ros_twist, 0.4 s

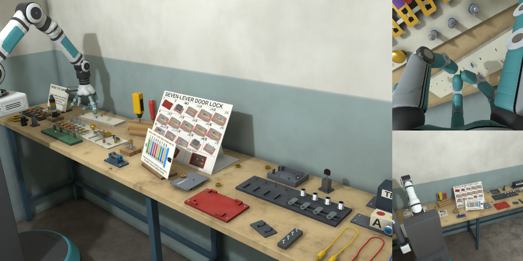R 603 9 91, 0 0 -100, 100 -6 0, 11, tips 0 -13 132, 108 -35 133, 8 11 132, -8 11 132, -107 -35 135. Base. Camera -875 -1740 750, 77 53 -35, 55 -83 -5

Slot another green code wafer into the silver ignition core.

twist: {linear: {x: -0.123, y: -0.196, z: 0.009}, angular: {x: 0.00, y: 0.00, z: -0.04}}
gripper: {position: 0.010}
thumb: {thumb_x: 0.000, thumb_y: 0.000, thumb_z: 0.000}
index: {index_x: -0.008, index_y: 0.004, index_z: 0.004}
middle: {middle_x: 0.000, middle_y: 0.000, middle_z: 0.000}
ring: {ring_x: 0.000, ring_y: 0.000, ring_z: 0.000}
little: {little_x: -0.006, little_y: -0.002, little_z: -0.005}
cmd_vel: {linear: {x: 0.000, y: 0.000}, angular: {z: 0.000}}
